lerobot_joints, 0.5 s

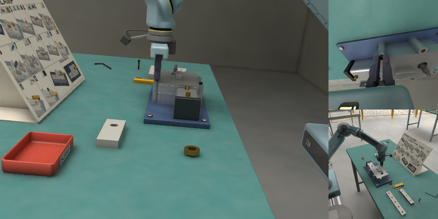R joints -19 46 -46 91 18 70 119, 611 -87 90, 0 0 -100, 7 -100 0, 7. Torso joints 506. Base. Camera 571 902 317, 1 -95 -31, -100 -4 8
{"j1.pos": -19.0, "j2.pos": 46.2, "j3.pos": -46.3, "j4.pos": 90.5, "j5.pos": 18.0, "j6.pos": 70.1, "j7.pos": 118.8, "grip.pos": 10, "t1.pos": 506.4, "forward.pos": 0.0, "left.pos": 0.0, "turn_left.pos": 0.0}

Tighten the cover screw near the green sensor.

{"j1.pos": -11.8, "j2.pos": 42.6, "j3.pos": -33.3, "j4.pos": 89.5, "j5.pos": 8.7, "j6.pos": 65.4, "j7.pos": 83.8, "grip.pos": 31, "t1.pos": 506.3, "forward.pos": 0.0, "left.pos": -0.1, "turn_left.pos": 0.0}
